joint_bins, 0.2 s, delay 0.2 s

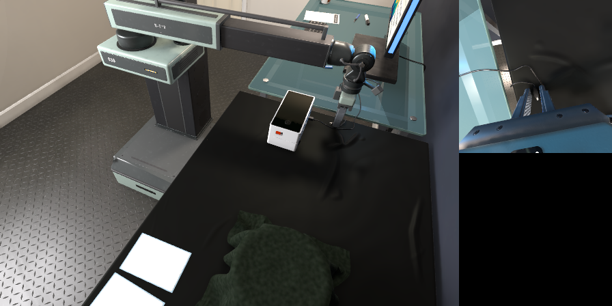R joints -93 336 0 -90 0, 10 857 15, 0 1 -100, 100 5 0, 22. Torso joints 519. Camera 870 798 689, -60 -27 -75, -42 91 1

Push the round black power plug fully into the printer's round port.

128 129 128 128 128 51 127
